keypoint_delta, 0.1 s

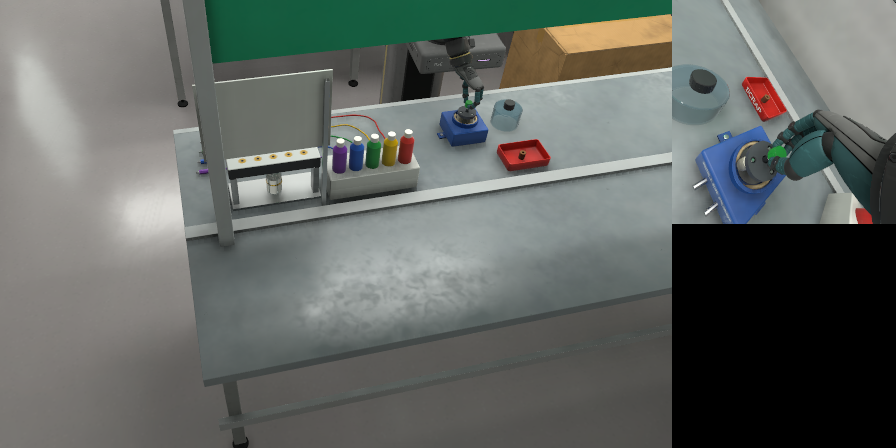R 426 1133 1521, 0 100 0, 57 0 -82, 11, tips 13 27 104, 20 50 105, 4 51 105. Base. Camera 1249, 3 74 67, 100 -3 0

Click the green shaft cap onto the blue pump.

R499502501507500491495500509t502525489i497486494m500487494 B500500500
